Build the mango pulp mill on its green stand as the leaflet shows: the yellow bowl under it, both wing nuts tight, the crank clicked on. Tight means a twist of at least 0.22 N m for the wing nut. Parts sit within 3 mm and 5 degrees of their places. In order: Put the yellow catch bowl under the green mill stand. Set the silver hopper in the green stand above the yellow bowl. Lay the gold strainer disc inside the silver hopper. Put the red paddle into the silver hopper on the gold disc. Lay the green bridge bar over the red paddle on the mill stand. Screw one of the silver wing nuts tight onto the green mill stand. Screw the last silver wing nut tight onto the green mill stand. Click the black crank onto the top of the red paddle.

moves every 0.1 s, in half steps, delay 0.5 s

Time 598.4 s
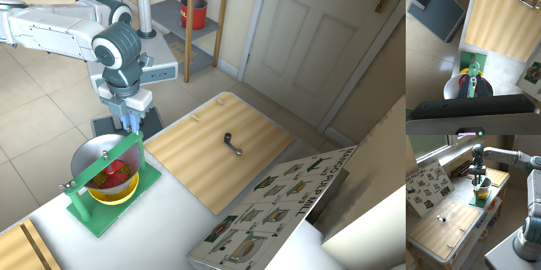C550 R466629360500600500593500462014e391584403

R500518502
R500518500
R500518500e499514496
R500512500e501512496
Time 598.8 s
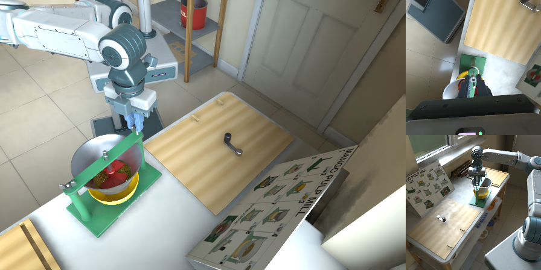C550 R468631363500600500593500462014e391585403

hold
hold
R500506500500544502500
R500506500500590502500e502478508
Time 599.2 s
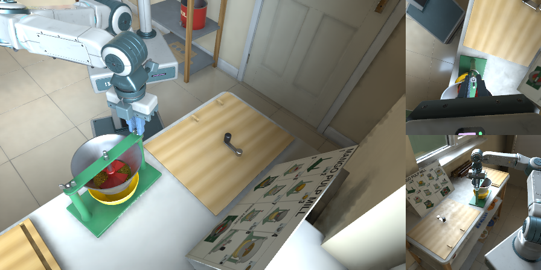C550 R468635364500600500593500462014e391587403

R500506500500606500500
R500506500500608500500
R500506500500610500500e505470511
R500506500500610500500
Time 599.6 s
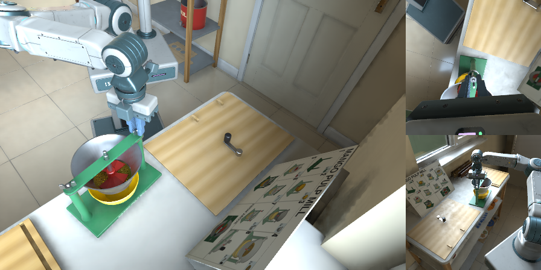C550 R468635364500600500591500459014e391587403

R500506500500608500500
R500506500500608500500e508468515
R500506500500610502500
R500506500500610502500
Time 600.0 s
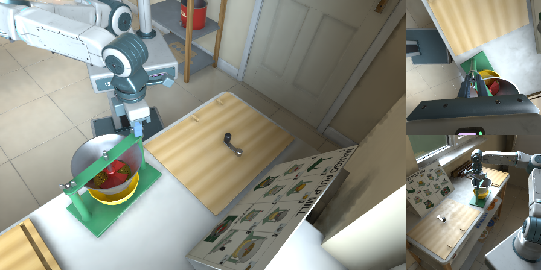C550 R468635364500600501535501406014e392581405

R500506500500610500500e512466515
R500506500500608500500
R500506500500608500500
R500506500500610502500e521462519
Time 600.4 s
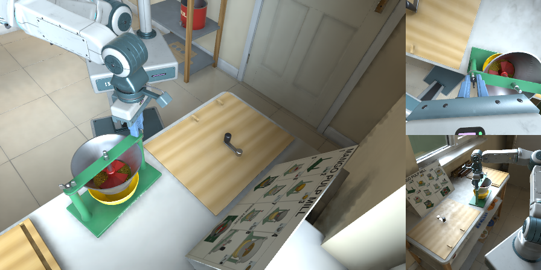C550 R468635364500600501448501415014e394572409

R500506500500610502500
R500506500500608502500e523466519
R500506500500608502500
R500506500500610500500
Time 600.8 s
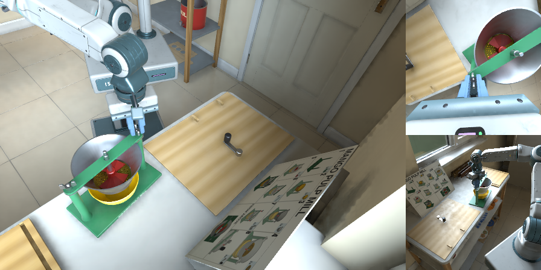C550 R468635364500600501405500469014e396566411

R500506500498610500500e530466519
R500504500500608502500
R500504500500608502500
R500504500500610500500
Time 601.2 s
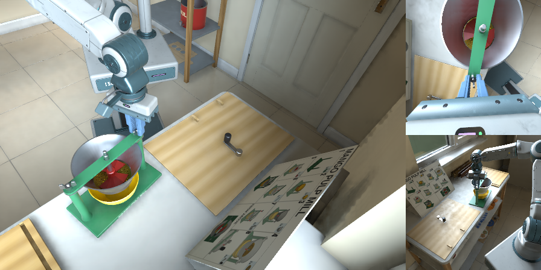C550 R468635364500600501412500547014e401558416

R500504500500610500500e532476519
R500504500500602500500
R500504500500564500500
R500504500500524502500
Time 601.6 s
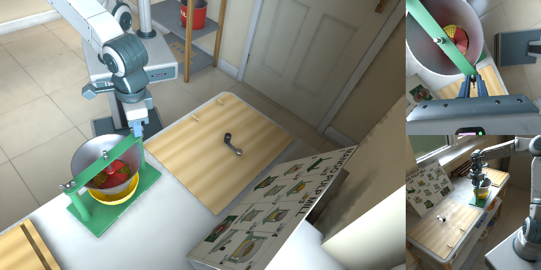C550 R468635364500600501483499599014e409549422

hold
hold
R500504500500500500530
hold
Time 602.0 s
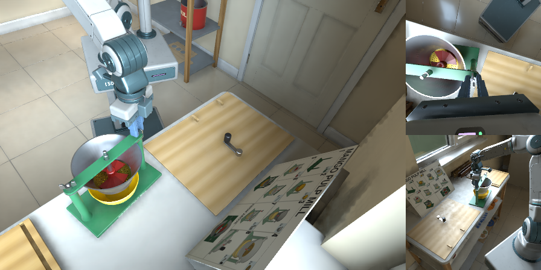C550 R468635364500600500546500589014e414545425

hold
hold
R500500500500492500500
R500500500500454500500
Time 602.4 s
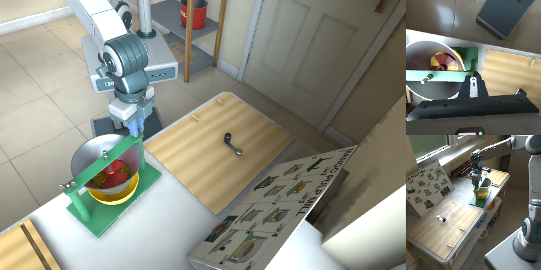C550 R468636364499600501550500587032e415544425

R500500500500412500500e469522483
R500500500500392500500
R500500500500390500500
R500500500500390500500
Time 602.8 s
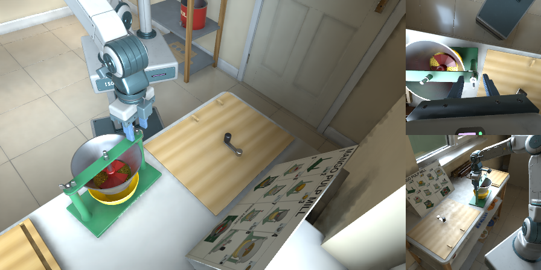C550 R468636364499600501549500587044e415544425

R500500500502388500500e463536476
R498500500502388500500
R500500500500390500500
R500500500500390500500e472538478
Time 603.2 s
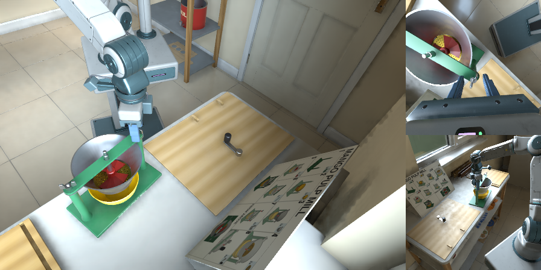C550 R468636363499600500487500599044e410548422

R500500500500388500500
R500500500500388500500
R500500502500390500500e478542479
R500500500502390500500
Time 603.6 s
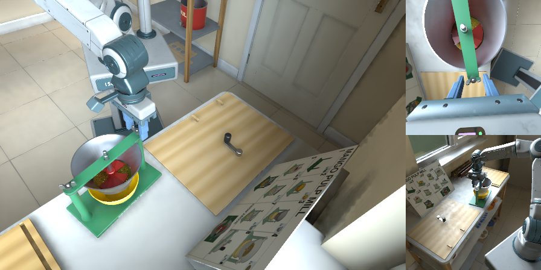C550 R468636364500600501418499557044e403555417

R500500498502396500500
R500500500500436500500
R500500502500478500500
hold
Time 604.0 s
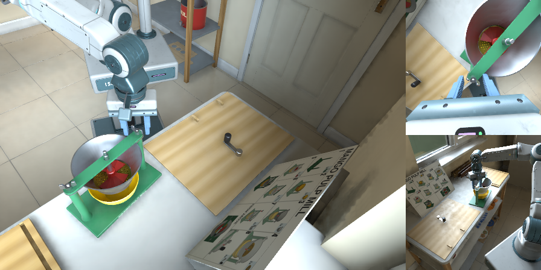C550 R469636364499600500405499467044e396565412

R500500500500500500460
R500500500500500500460
R500500500500500500462
hold
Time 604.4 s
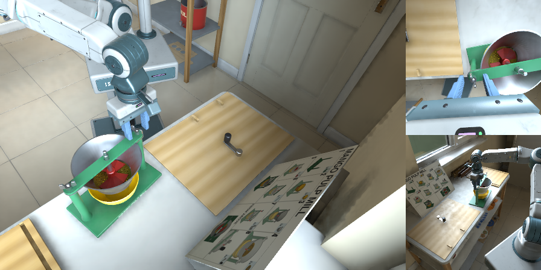C550 R468636364500600501432500426044e394570410

R500500500500508500500
R500500500500546500500e505488505
R500500500500588500500
R500500500500608500500
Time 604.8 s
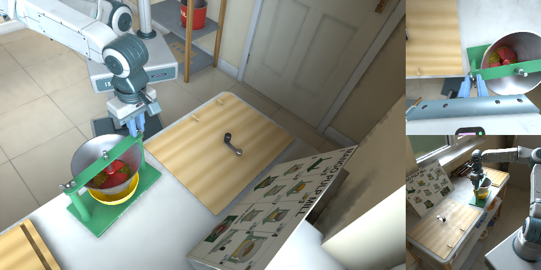C550 R468636364500600501433500426014e394570410

R500500500499612502500e521462517
R500500500499612502500
R500500500500610500500
R500500500500610500500
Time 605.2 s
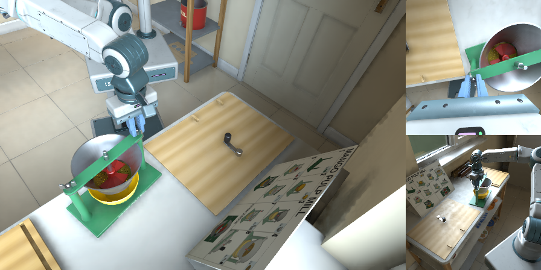C550 R468636364500600501417500444013e395569410

R500500500499612502500e528464522
R500500500499612502500
R500500500500610500500
R500500500500610500500
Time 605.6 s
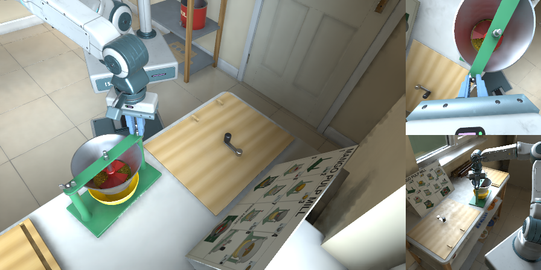C550 R468636364500600501403500524013e399561414

R500500500500612500500e534472520
R500500500500612500500
R500500500500604502500
R500500500500564502500
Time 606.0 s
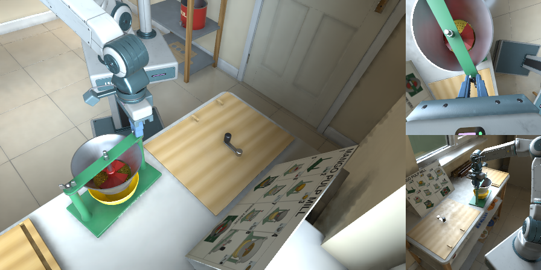C550 R468636364500600500452499588013e405553419

R500500500500522500500
hold
hold
R500500500500500500531
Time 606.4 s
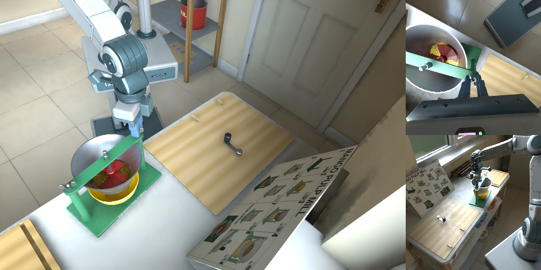C550 R469636364500600501533499594013e412546424

hold
hold
hold
R500500500500476500500e486508493
R500500500500430500500
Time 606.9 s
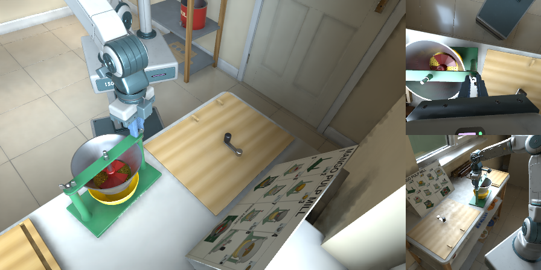C550 R469636364500600501550500587013e415544425

R498500500500400500500
R500500500500390500500
R500500500500388500500e463532476
R500502500502388500500
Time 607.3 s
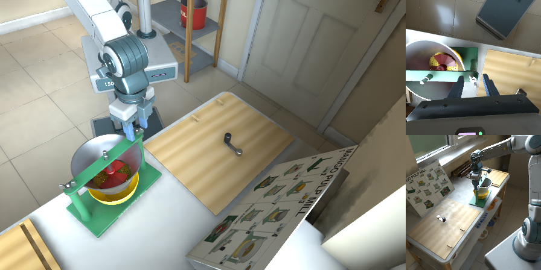C550 R469636364500600501550500587044e415544425

R498502500502390500500
R500500500500390500500e470536479
R500500500500388500500
R500500500500388500500
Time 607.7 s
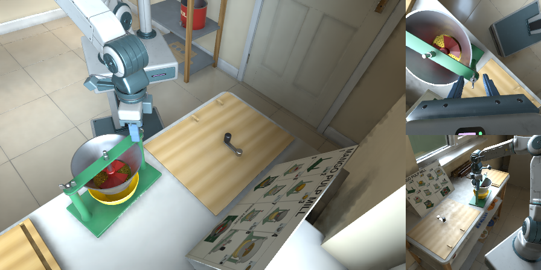C550 R469636364499600500477499597044e407550420

R502500500500390500500e474540480
R500500502500390500500
R500500500502390500500
R500500500502388500500e482540480
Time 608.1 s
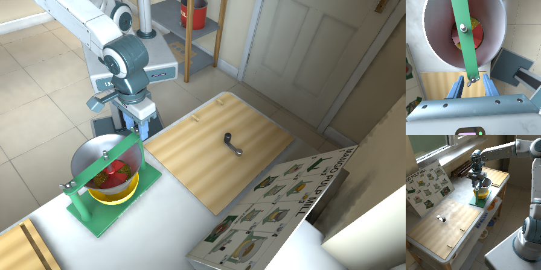C550 R468636364499600501412499548044e401558416

R500500500500388500500
R500500500500390500500e485542481
R500500500500390500500
R500502500502388500500
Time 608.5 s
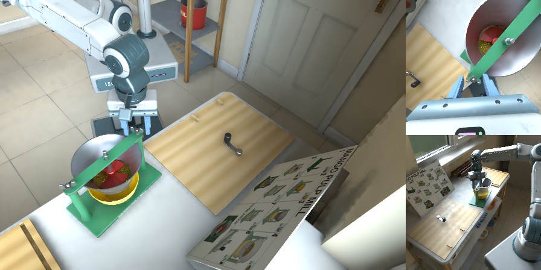C550 R468636364499600500405500467044e396566411

R500500500502388500500e492538484
R500500500500390500500
R500500500500390500500e495536487
R500500502500388500500
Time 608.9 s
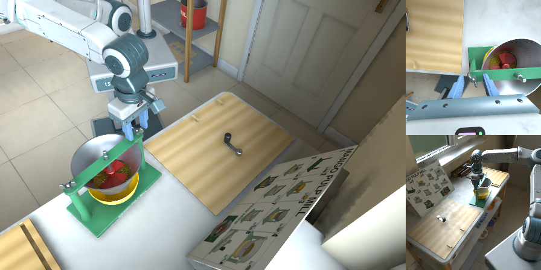C550 R468636364499600500451500413044e393573408

R500500500500388500500
R500500500500390500500e501530487
R502500500500390502500
R500500500500388502500
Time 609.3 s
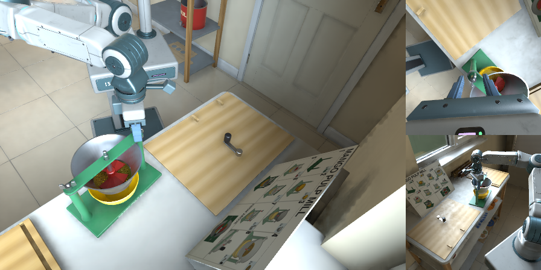C550 R468636363500600501532501405044e391581405

R500500502502388500500e500504498
R500500500502390500500
R500500498500414500500
R500500500500458500500
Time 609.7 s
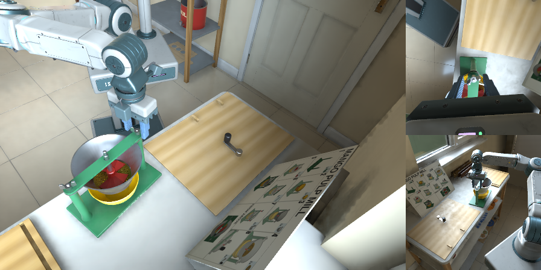C550 R468636364500600500592500460044e391588403

hold
hold
R500500500500500500460
R500500500500500500460
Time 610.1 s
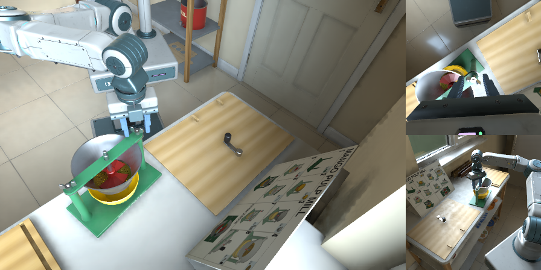C550 R469636364500600501587500549044e391591401

R500500500500500500468
hold
R500500500498526500500
R500500500498570500500
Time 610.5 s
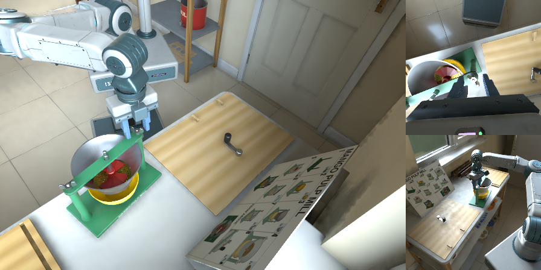C550 R468636364500600501582500558044e391591401

R500500500500600500500e502478508
R500500500500610500500
R500500500500612500500
R500500500500612500500e502472510
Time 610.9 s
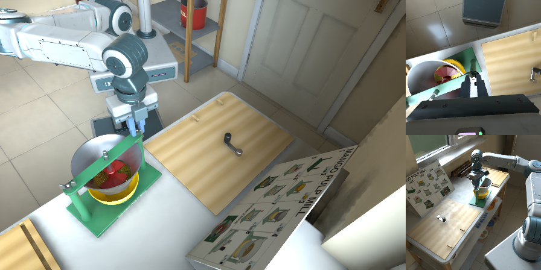C550 R468636364500600501583500556013e391590401

R500500500500610500500
R500500500500610500500
R500502500499612502500
R500502500500612502500e510466514
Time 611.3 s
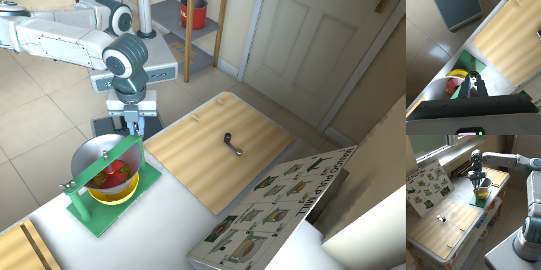C550 R468636364500600501599500486013e391584404

R500502500500612500500
R500502500498612500500
R500502500500610500500e512464515
R500502500500610500500
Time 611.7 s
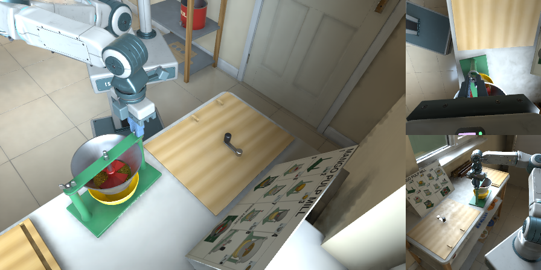C550 R468636364500600501556501417013e392577407

R500502500500612502500
R500502500500612502500e519462520
R500502500498610500500
R500502500499610502500
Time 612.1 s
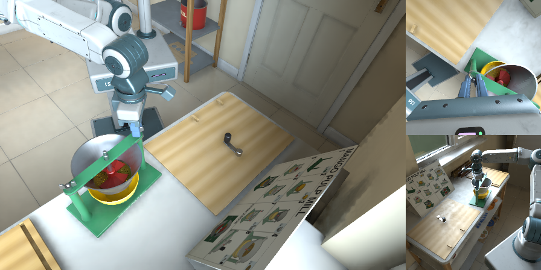C550 R468636364500600501486501401013e394571409

R500502500500612502500e526464520
R500502500500612500500
R500502500500610500500
R500502500500610502500e532468519
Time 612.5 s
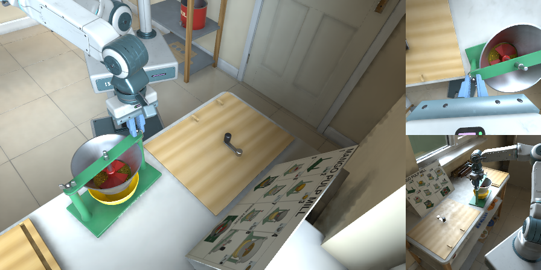C550 R468636364500600501417500444013e398563413

R500502500500612502500
R500502500500612502500
R500502500500612502500e534474520
R500502500499610502500
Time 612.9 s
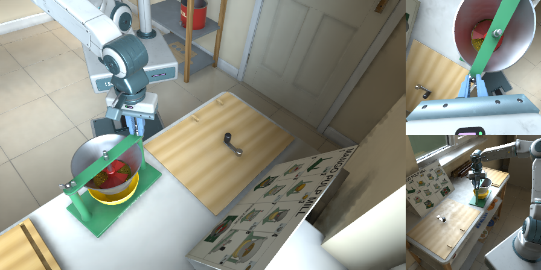C550 R468636364500600501403500524013e403554418

R500502500499610502500
R500502500500612500500e531482517
R500502500500586500500
R500502500500542500500
